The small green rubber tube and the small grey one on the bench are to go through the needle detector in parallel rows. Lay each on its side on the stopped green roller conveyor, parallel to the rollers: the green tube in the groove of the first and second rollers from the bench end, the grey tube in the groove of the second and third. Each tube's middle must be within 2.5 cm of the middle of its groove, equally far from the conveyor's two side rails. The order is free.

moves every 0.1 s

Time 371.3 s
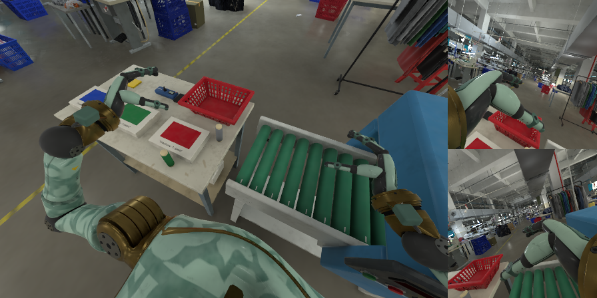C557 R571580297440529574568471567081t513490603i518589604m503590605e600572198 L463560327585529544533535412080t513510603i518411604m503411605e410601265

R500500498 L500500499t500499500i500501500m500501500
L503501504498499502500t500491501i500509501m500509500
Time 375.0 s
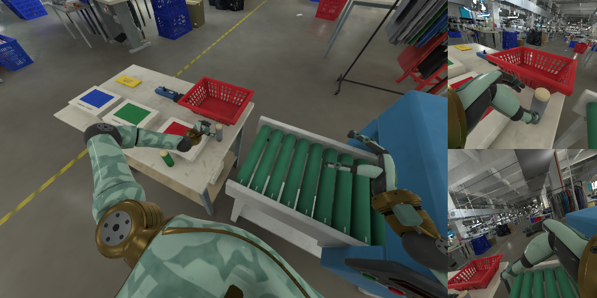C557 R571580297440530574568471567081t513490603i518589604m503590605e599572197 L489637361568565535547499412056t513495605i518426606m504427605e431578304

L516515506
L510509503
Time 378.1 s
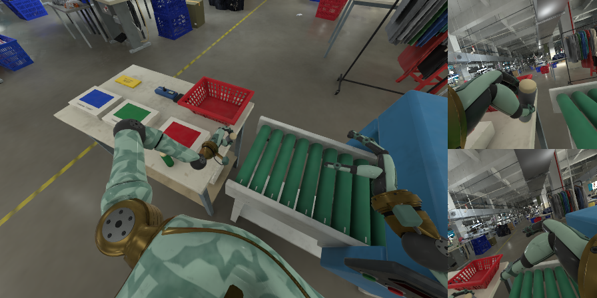C557 R571580297440529574568471567081t513490603i518589604m503590605e599572197 L510633347561567541498553415025t512481604i518444605m503443606e441581310

L518501486512511510500
L519501487512511509500
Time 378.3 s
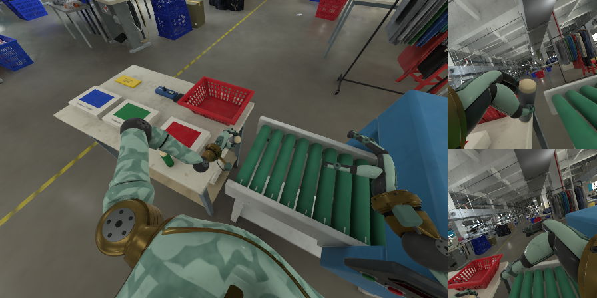C557 R571580297440529574568471567081t513490603i518589604m503590605e599572197 L514633344559568543487560421025t512481604i518444605m503443606e445581311

L519502488512511509500
L519503488512511510500
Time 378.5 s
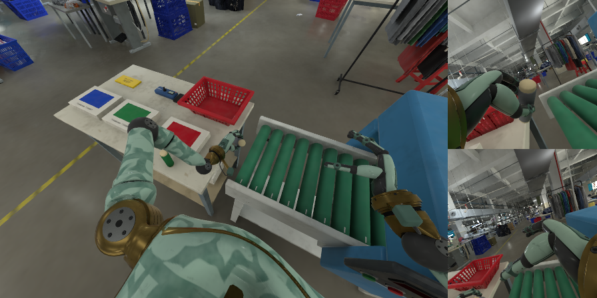C557 R571580297440529574568471567081t513490603i518589604m503590605e599572197 L519634341558568544476566429025t512481604i518444605m503443606e448581312

L520502489511511510500
L520502490511512510500
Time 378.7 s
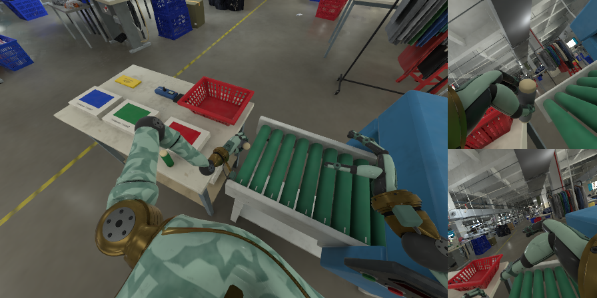C557 R571580297440529574568471567081t513490603i518589604m503590605e599572197 L523635339557569545465570437025t512481604i518444605m503443606e453581313

L520503491511512511500
L520503491511511511500
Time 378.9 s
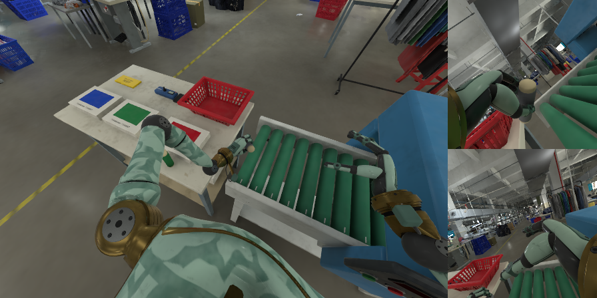C557 R571580297440529574568471567081t513490603i518589604m503590605e599572197 L527635338555570546456571445025t512481604i518444605m503443606e457581313

L520503492511511511500
L521503493510511511500
